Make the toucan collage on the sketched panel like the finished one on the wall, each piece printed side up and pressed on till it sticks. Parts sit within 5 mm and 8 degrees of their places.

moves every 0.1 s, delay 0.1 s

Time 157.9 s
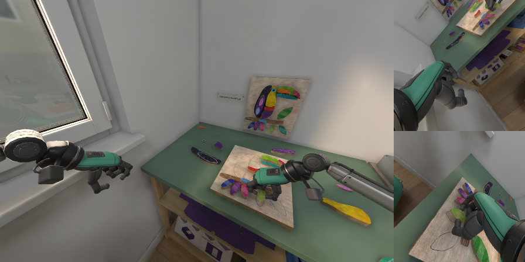C529 R560614330500600500410500544013t517527606i517566608m506544565r490542558l478541552e619566247 L437584323500600500432500426017t517475606i517431608m506457574r490460566l479461560e372539237

R500510500
R500507500
R500504500
hold
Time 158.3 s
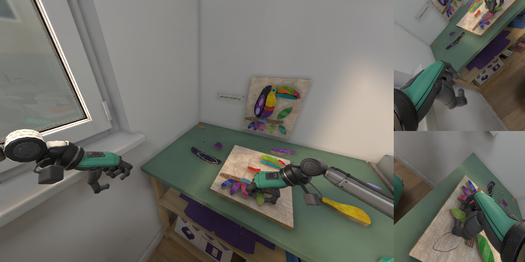C529 R560618330500600500410500543013t517527607i517565608m506544565r490542558l478541552e618567246 L437584323500600500432500426017t517475606i517431608m506457574r490460566l479461560e372539237

hold
Rt500501499
Ri500499500
Rt500499500i500501500
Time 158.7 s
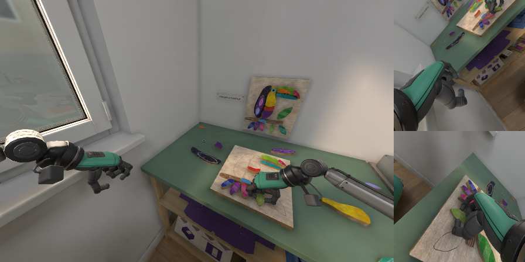C529 R560618330499600500410499543014t518526607i517565608m506544565r490542558l478541552e618567246 L437584323500600500432500426017t517475606i517431608m506457574r490460566l479461560e372539237

Rt500499500i500502500
Rt500498500i500503500
Rt499497500i499504500
Rt499497500i499505500
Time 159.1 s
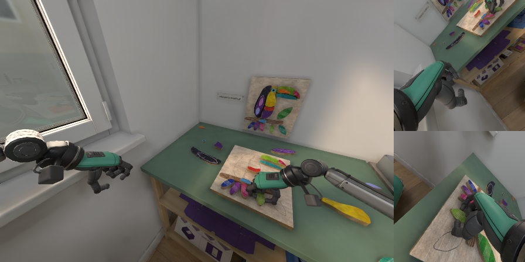C529 R560618330499600500410499543016t518524607i518566607m506544565r490542558l478541552e618567246 L437584323500600500432500426017t517475606i517431608m506457574r490460566l479461560e371539237

Ri499505501
Ri499506501
Rt500501500
R498499501i499505501
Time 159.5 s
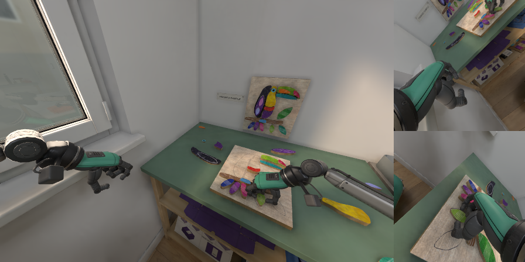C529 R560619330499600500410499543019t517522607i517568607m506544565r490542558l478541552e618567246 L437584323500600500432500426017t517475606i517431608m506457574r490460566l479461560e371539237

R499492500i499505501
R501485499i500501501
R511489495i500499500m500499504r500500502l500499502
R520498491i500498500m500500506l500500503
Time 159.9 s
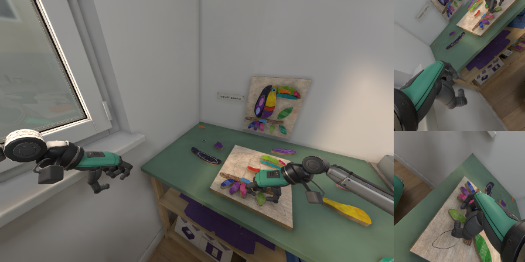C529 R560615329500600500410500543020t517523607i517572608m506544565r490542558l478541552e619566246 L437584323500600500432500426017t517475606i517431608m506457574r490460566l479461560e372539236

R517504493m500500506r500499506l500499503
R507505497m500500505
R500505500m500500504r500499505l501498503
R499504500r500500502l501499504
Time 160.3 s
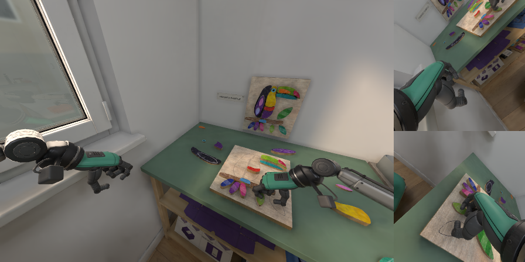C529 R565616327500600500410500543019t517523607i517571608m506544572r490541564l478540555e621564242 L437584323500600500432500426017t517475606i517431608m506457574r490460566l479461560e371539237

R500504500m500500501r500500502l501499503
hold
R501504499l500500501
hold
hold
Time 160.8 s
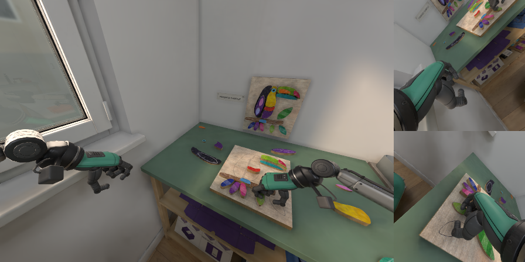C529 R565617327500600500410499543019t517523607i517570606m506544574r490541566l479539559e621564243 L437584323500600500432500426017t517475606i517431608m506457574r490460566l479461560e372539237

R500497499t500497500i499505502
R501489499t500495500i499508502
R500481500
R500479500i500502500
R500485500i500499499
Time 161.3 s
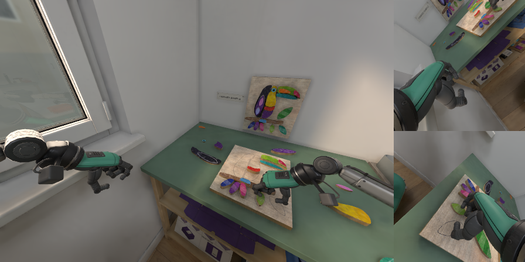C529 R566614327500600500410500543025t517520607i516576608m506544574r490541566l479539560e621563242 L437584323500600500432500426017t517475606i517431608m506457574r490460566l479461560e371539236

hold
hold
hold
hold
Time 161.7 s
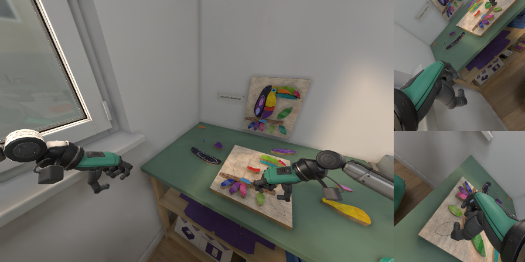C529 R566609327500600500410500543026t517519607i516576607m506544574r490541566l479539560e621562243 L437584323500600500432500426017t517475606i517431608m506457574r490460566l479461560e372539237

Re498507499
Re495515499
Re493520498
Re491521499
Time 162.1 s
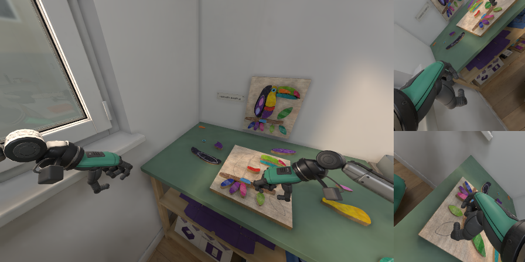C529 R565609327500600500410500543026t517519607i516576607m506544574r490541566l479539560e620565242 L437584323500600500432500426017t517475606i517431608m506457574r490460566l479461560e372539237

Re492518499
hold
hold
hold
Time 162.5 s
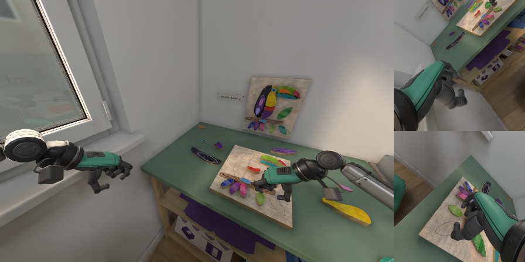C529 R566609327500600500410500543026t517519607i516576607m506544574r490541566l479539560e618571242 L437584323500600500432500426017t517475606i517431608m506457574r490460566l479461560e372539237

R503495499500514500500
R507491499500528500500
R508490499500536499500
R507492499500539499500
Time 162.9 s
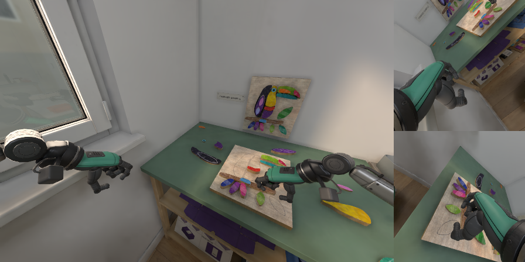C529 R567607327500600500424500565026t517519607i516576607m506544574r490541566l479539560e620568238 L437584323500600500432500426017t517475606i517431608m506457574r490460566l479461560e372539236

R505493499500541500500
R505492500501540500500
R507491500501537500500e500501497
R508491499500531500500
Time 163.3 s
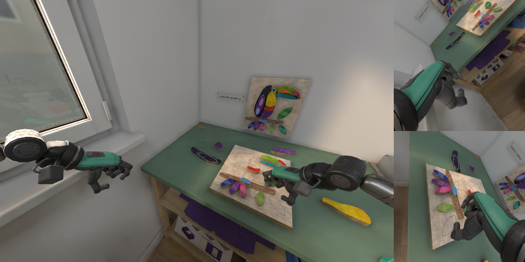C529 R570604327501600500470500595026t517519607i516576607m506544574r490541566l479539560e624562233 L437584323500600500432500426017t517475606i517431608m506457574r490460566l479461560e372539237

R506493500500519501500
hold
R500500500
hold
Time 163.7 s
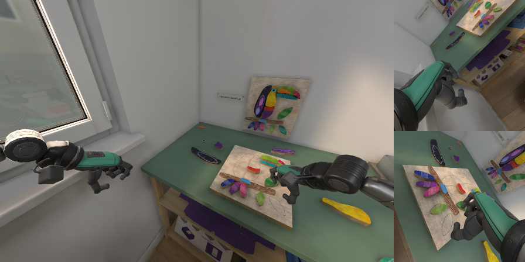C529 R572602327500600500493500600026t517519607i516576607m506544574r490541566l479539560e623563233 L437584323500600500432500426017t517475606i517431608m506457574r490460566l479461560e372539237

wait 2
B499498498
B496490491
B491480481
R503500498500500500500 B486470471
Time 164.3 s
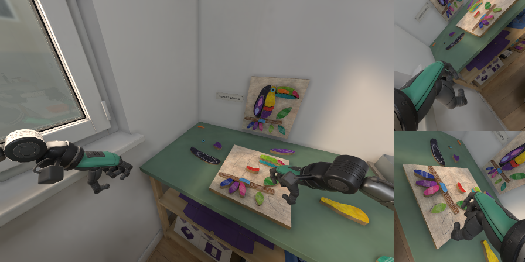C529 R572602326500600500492500600026t517519607i516576607m506544574r490541566l479539560e625564232 L437585323500600500432500426017t517475606i517431608m506457574r490460566l479461560e373539237

B483462464
B480457459
B479455457
B479457457
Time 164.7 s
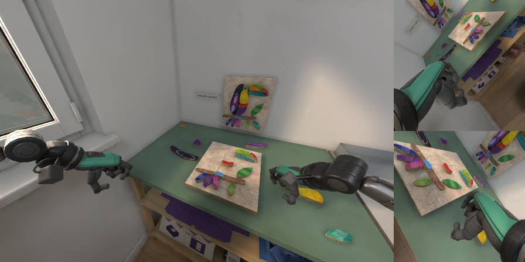C529 R572602326500600500492500600026t517519607i516576607m506544574r490541566l479539560e623564233 L437584323500600500432500426017t517475606i517431608m506457574r490460566l479461560e371539236

B482460461
B485466467
B489474475
B493485485
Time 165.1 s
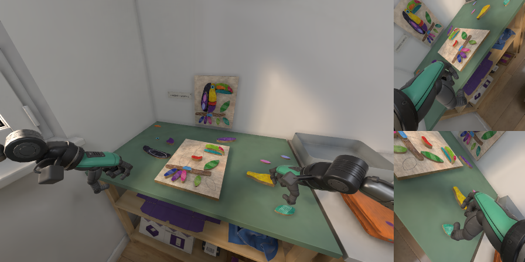C529 R572602327500600500492500600026t517519607i516576607m506544574r490541566l479539560e622564233 L437584323500600500432500426017t517475606i517431608m506457574r490460566l479461560e371539237

hold
hold
hold
R500500501
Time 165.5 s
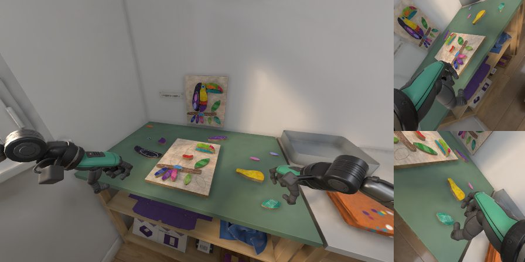C529 R572602326500600500492500600026t517519607i516576607m506544574r490541566l479539560e623564233 L437584323500600500432500426017t517475606i517431608m506457574r490460566l479461560e371539237

hold
hold
hold
hold
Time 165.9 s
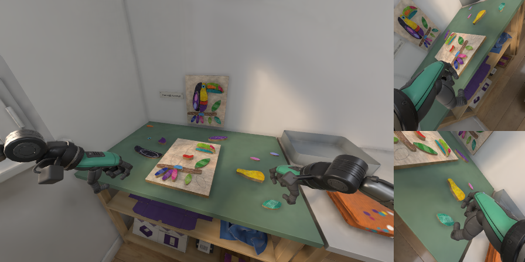C529 R572602327500600500492500600026t517519607i516576607m506544574r490541566l479539560e623564233 L437584323500600500432500426017t517475606i517431608m506457574r490460566l479461560e371539237

hold
hold
R500513500
R498526500
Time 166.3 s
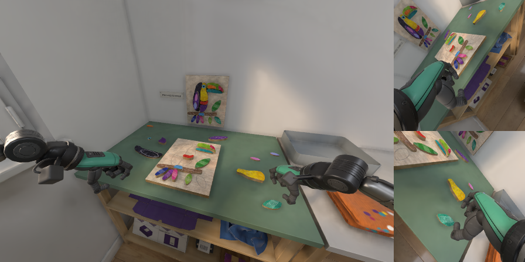C529 R572602327500600500492500600026t517519607i516576607m506544574r490541566l479539560e623564233 L437584323500600500432500426017t517475606i517431608m506457574r490460566l479461560e372539236

R498537499500501500500
R499538500
R499534500
R499526500
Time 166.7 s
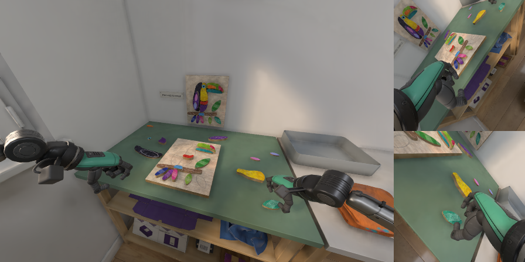C529 R571615327500600500493500600026t517519607i516576607m506544574r490541566l479539560e622568232 L437584323500600500432500426017t517475606i517431608m506457574r490460566l479461560e372539237

R500516500
R500510499
hold
Rt499500500
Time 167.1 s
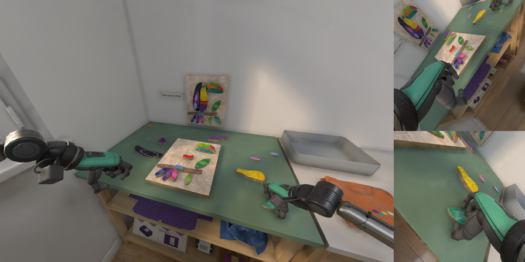C529 R571623327500600500493500600026t517519607i516576607m506544574r490541566l479539560e620572231 L437584323500600500432500426017t517475606i517431608m506457574r490460566l479461560e372539237

hold
Rt499499500
Rt500502500i500498501
Rt501508500i501492501
Rt501511500i501489501
Rt501509500i501489501
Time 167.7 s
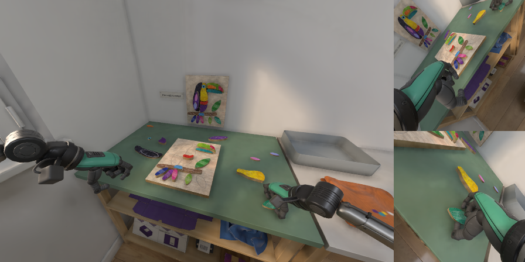C529 R571623327500600501493499600023t516521606i517574607m506544574r490541566l479539560e620572231 L437584323500600500432500426017t517475606i517431608m506457574r490460566l479461560e372539237

Rt500501500i500501500
Rt500497499i501499499m500500499r500500498l500500499
Rt500498498i501497498m500500497r500500497l501500497
Rt500500499i501495499
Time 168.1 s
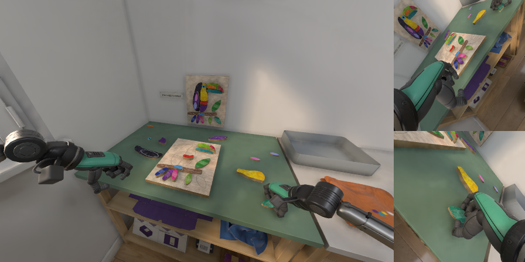C529 R571623327500600501493499600017t517525606i517570607m506544574r490541566l479539559e620572231 L437584323500600500432500426017t517475606i517431608m506457574r490460566l479461560e372539237

Rt500502500i500496500m500500497r500500497l501500497
Rm500500497r500500497
R500500500t500503500i500496500m500500497l500500498
R500494500m500500497r500500497l500501498
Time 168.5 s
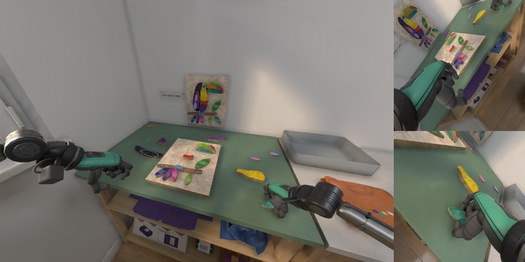C529 R571623327500600500493500600017t516524606i517568607m506544570r491540562l479539556e620572231 L437584323500600500432500426017t517475606i517431608m506457574r490460566l479461560e372539237

R499487500500499500500
R489482501500494500500t501503499m500500497r499501498l500501498
R475481503500487500500
R462483505500476500500
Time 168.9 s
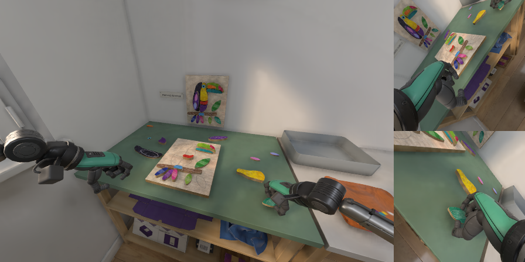C529 R569619327500600500490500599017t517524607i517568608m506544566r490541559l479540553e620571232 L437584323500600500432500426017t517475606i517431608m506457574r490460566l479461560e371539236

R455486507500466500500t500502499m500501499r500501499l500501499
R451489507499461501500
R450489505500459501500
R449489502500459501500
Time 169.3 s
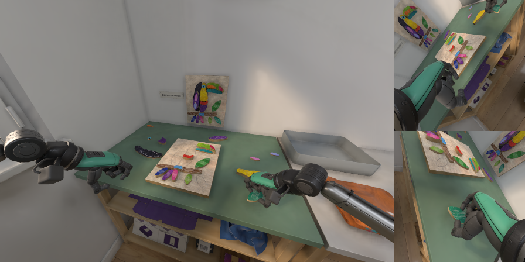C529 R552613329500600500449501586017t517524607i517568608m506545564r490542558l478541552e615576242 L437584323500600500432500426017t517475606i517431608m506457574r490460566l479461560e372539237

R449490500500459501500
R450490499500459501500
R451490497501459501500
R452490496501460501500
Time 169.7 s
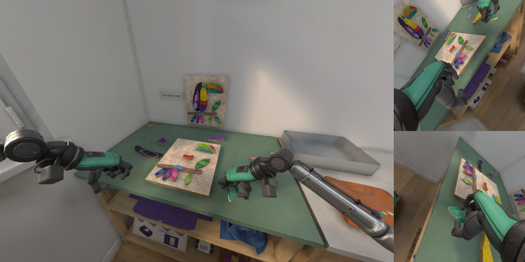C529 R531609330500600499410500543017t517524607i517568608m506545564r490542558l478541552e604580258 L437584323500600500432500426017t517475606i517431608m506457574r490460566l479461560e372539237

R453490495500460500500
R454490494500460500500
R455490494500459500500
R456490494500459501500
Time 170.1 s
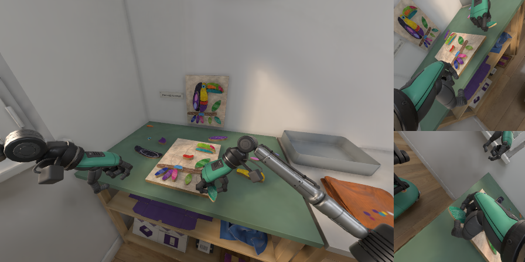C529 R511605328500600500401500486017t517524607i517568608m506545564r490542558l478541552e587579275 L437584323500600500432500426017t517475606i517431608m506457574r490460566l479461560e372539237

R457489493500460501500
R458489493500463501500e452470526
R460489494501468500500e458462523
R468490496501479500500e467466516
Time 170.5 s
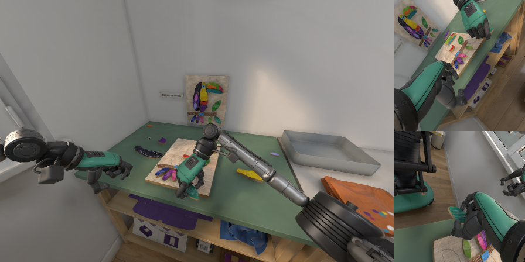C529 R492601325500600499424499435017t517524607i517568608m506545564r490542558l478541552e565570287 L437584323500600500432500426017t517475606i517431608m506457574r490460566l479461560e372539236

R475492498500490500500e477477509
R486494499e488488504
hold
hold
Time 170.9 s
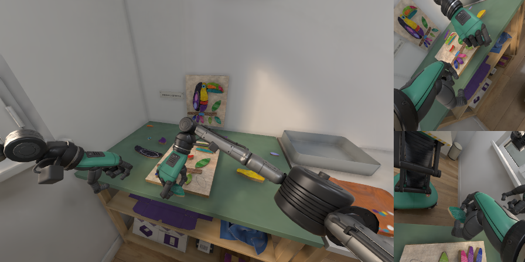C529 R482597324500600500439500421017t517524607i517568608m506545564r490542558l478541552e555560292 L437584322500600500432500426017t517475606i517431608m506457574r490460566l479461560e372539237

hold
B500500499
B502505492
B507512479
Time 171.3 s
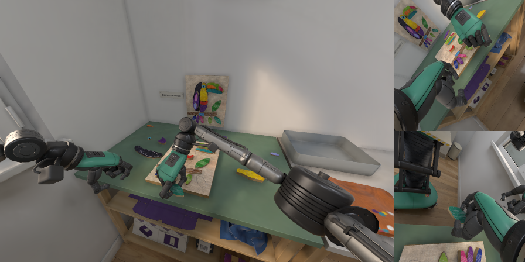C529 R482597324500600500439500421017t517524607i517568608m506545564r490542558l478541552e555560292 L437584323500600500432500426017t517475606i517431608m506457574r490460566l479461560e372539237

B512521463
B517529449
B521536438
B524539430
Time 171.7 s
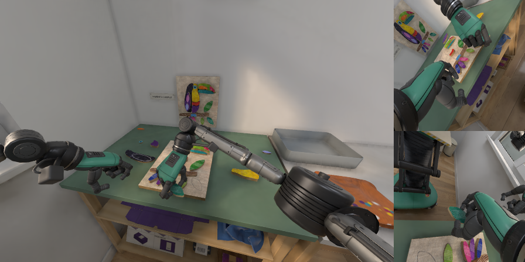C529 R482597324500600500439500421017t517524607i517568608m506545564r490542558l478541552e554560292 L437584323500600500432500426017t517475606i517431608m506457574r490460566l479461560e371539237

B525541426
R501500501 B525541425
B523539428
B521535435
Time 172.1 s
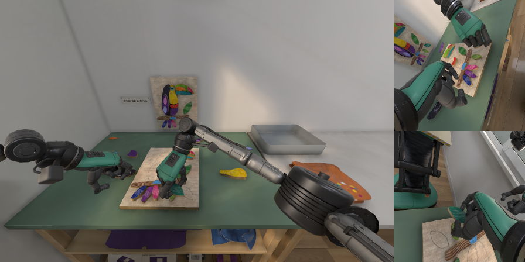C529 R482597324500600500439500421017t517524607i517568608m506545564r490542558l478541552e555560292 L437584323500600500432500426017t517475606i517431608m506457574r490460566l479461560e370539241

B517530446
B513523459
B508514474
hold
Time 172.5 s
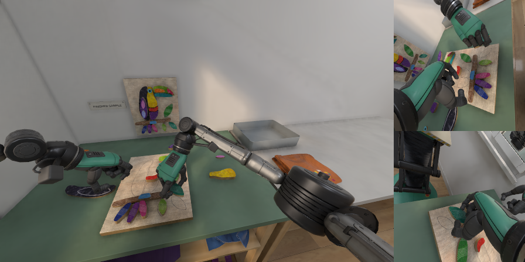C529 R482598324500600499439500421017t517524607i517568608m506545564r490542558l478541552e555560292 L437585322500600500432500426017t517475606i517431608m506457574r490460566l479461560e372539236

hold
hold
hold
hold
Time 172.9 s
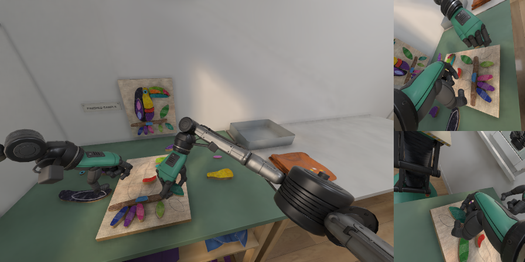C529 R482597325500600500439500421017t517524607i517568608m506545564r490542558l478541552e554560292 L437584323500600500432500427017t517475606i517431608m506457574r490460566l479461560e371539237

hold
hold
hold
R500512500500499500500
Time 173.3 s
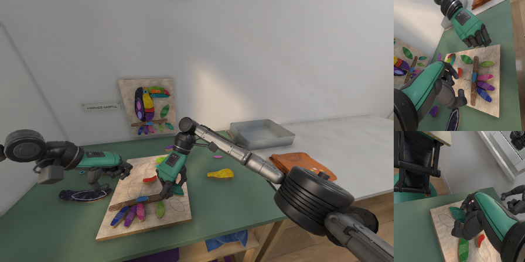C529 R482597324500600500439500421017t517524607i517568608m506545564r490542558l478541552e555560292 L437585323500600500432500426017t517475606i517431608m506457574r490460566l479461560e372539236

R498525500
R498535500500498500500t499502499i501495498r500501499
R498536501
R499532500
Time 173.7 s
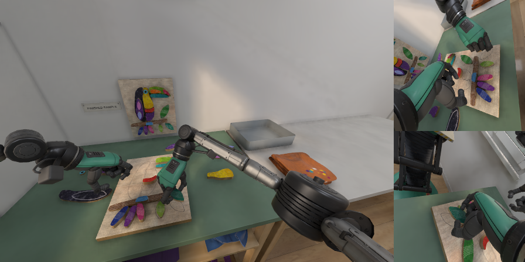C529 R481606325500600500440500420017t517524607i517568608m506545564r490542558l478541552e553563291 L437584323500600500432500426017t517475606i517431608m506457574r490460566l479461560e372539236

R500524500
R500516500
R500510500
hold
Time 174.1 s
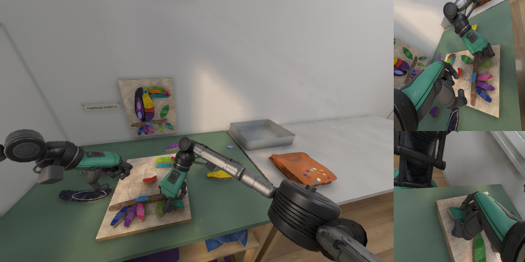C529 R481617325500600500440500420017t517524607i517568608m506545564r490543557l478541552e551567289 L437584323500600500432500426017t517475606i517431608m506457574r490460566l479461560e372539237

hold
hold
hold
Rt499501499i500496499
Rt500501500i500499500
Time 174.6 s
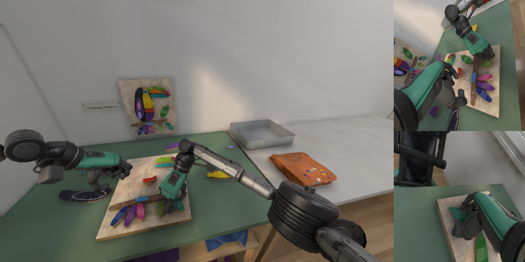C529 R481618325500600500440500420017t517524607i517568608m506545564r490543557l478541552e551568289 L437584323500600500432500426017t517475606i517431608m506457574r490460566l479461560e372539237

Rt500499500i500501500
Rt500498500i500501500
Rt500498500i500502500
Rt500497500i500502500
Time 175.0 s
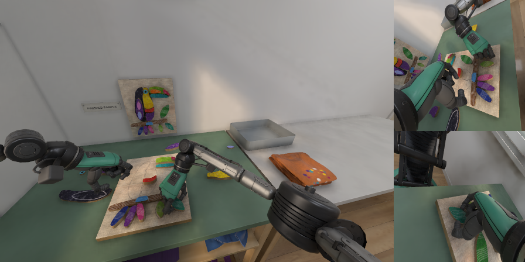C529 R481618325500600500440500420020t517523607i517569608m506545564r490543557l478541552e551568289 L437584323500600500432500426017t517475606i517431608m506457574r490460566l479461560e372539237

Ri500502500
Rt500499500i500502500m500499504r500498503l500499502
Rm500500506r500498504l501497503
Rm500500506l500498505
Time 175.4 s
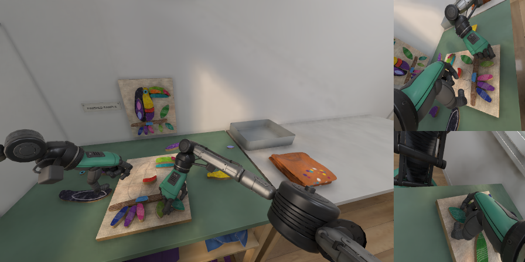C529 R481618325500600500440500420023t517520607i517572608m506544567r490541559l478540553e551568289 L437584323500600500432500426017t517475606i517431608m506457574r490460566l479461560e372539237

R500499500m500500505r500500502l500500503
R500492500m500499504r500500502l500500502
R501486501r500500502l501500502
R508490509r500500502
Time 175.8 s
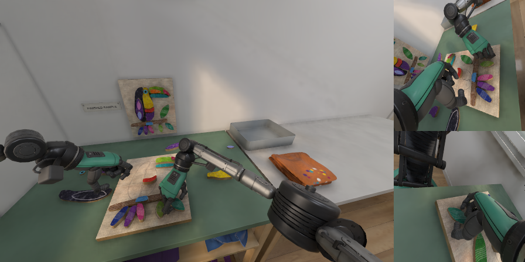C529 R481617325500600500440500420023t517521607i517572608m506544573r490541562l478539557e551567289 L437584323500600500432500426017t517475606i517431608m506457574r490460566l479461560e372539236

R514499517m500500501r500500502l500500502
R511504514r500500502
R504505506r500500502l500500501
R500504500
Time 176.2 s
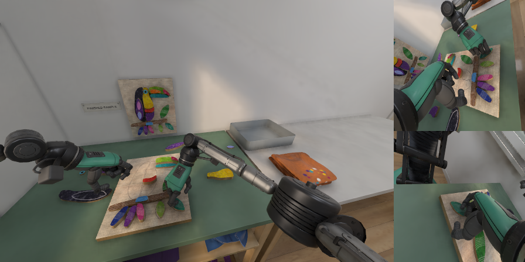C529 R485616330500600500440500420023t517521607i517573608m506543574r490541565l478539559e551565290 L437584323500600500432500426017t517475606i517431608m506457574r490460566l479461560e372539236

R500503499
R500503500
R500504500i499501500
hold
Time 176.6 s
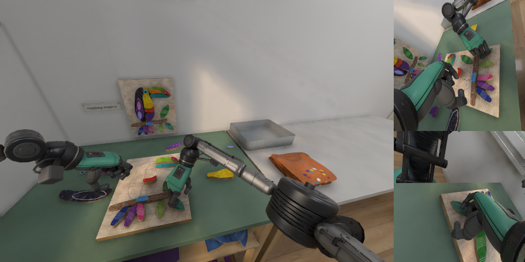C529 R485617330500600500440500420022t517521607i517572607m506543574r490541566l479539559e550565290 L437584323500600500432500426017t517475606i517431608m506457574r490460566l479461560e372539237

hold
Ri499502502
hold
Ri499503502 L499501502t500503500i500497500
R501496501 L491504509t498508501i499492500
R503489500i499503503e507494503 L482509517500499500500t498511504i498489504
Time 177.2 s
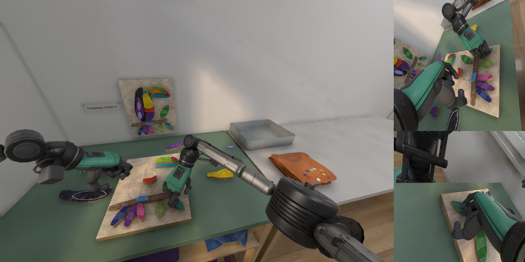C529 R485617330500600499440500420022t517521607i517572606m506543574r490541566l479539559e550566290 L437584323500600500432500426017t517476606i517431608m506457574r490460566l479461560e372539237

R512483498501503500500i499501501 L472513527500495500500
R525480496500507500500i500499499 L466517533500491500500
R539480494500519500500 L460520539500487500500t500502501
R546481493500531500500i500499499 L457521542501485501500
